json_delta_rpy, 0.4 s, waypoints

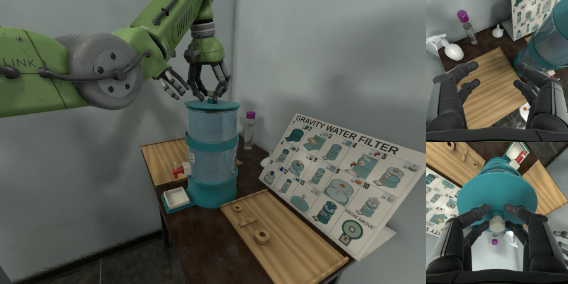R 515 -35 365, 22 9 -97, -45 89 -2, 24, tips 18 -20 146, 18 20 147, -18 22 148, -18 -22 147. L 574 227 329, 49 -46 -74, -68 -73 0, 66, tips 19 41 147, 18 -41 147, -18 -41 146, -18 41 147. Base. Camera 160 -473 471, 58 70 -42, 77 -64 1

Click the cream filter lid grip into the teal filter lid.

{"right": {"position": {"x": -0.1, "y": -0.5, "z": 2.8}, "rotation": {"roll": 1.1, "pitch": -1.0, "yaw": 0.0}, "thumb": {"thumb_x": 0.0, "thumb_y": -0.2, "thumb_z": 0.0}, "index": {"index_x": 0.0, "index_y": 1.1, "index_z": -0.4}, "middle": {"middle_x": 0.0, "middle_y": -7.0, "middle_z": -2.0}, "ring": {"ring_x": 0.0, "ring_y": 4.7, "ring_z": -1.9}}, "left": {"position": {"x": -0.7, "y": -0.1, "z": 0.5}, "thumb": {"thumb_x": 0.0, "thumb_y": -0.4, "thumb_z": 0.2}, "index": {"index_x": 0.0, "index_y": -0.5, "index_z": -0.4}, "middle": {"middle_x": 0.0, "middle_y": -0.1, "middle_z": -0.1}, "ring": {"ring_x": 0.0, "ring_y": 0.1, "ring_z": -0.1}}, "base": {"forward": 0.1, "left": -0.2, "turn_left": 0.0}}
